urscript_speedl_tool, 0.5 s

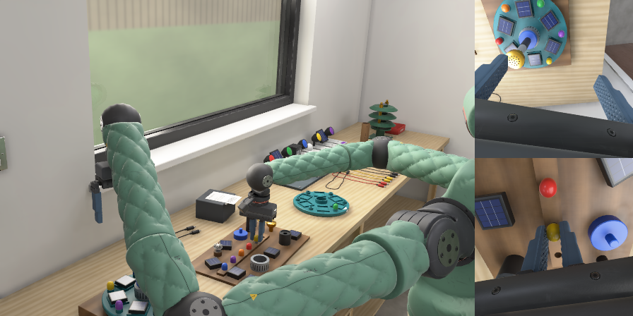R 91 764 1497, 0 100 0, -91 0 40, 16. L -242 495 1075, 0 100 0, -81 0 -59, 110. Base. Camera 804, 1 31 95, 100 -4 0

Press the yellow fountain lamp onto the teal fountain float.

speedl(in_tool([-0.178, -0.006, -0.096, 0.00, 0.00, 0.00]), a=5) # right
rq_move(255) # right
speedl(in_tool([0.000, -0.001, -0.001, 0.00, 0.00, 0.00]), a=5) # left
rq_move(0) # left
set_base([0.000, 0.000, 0.000])
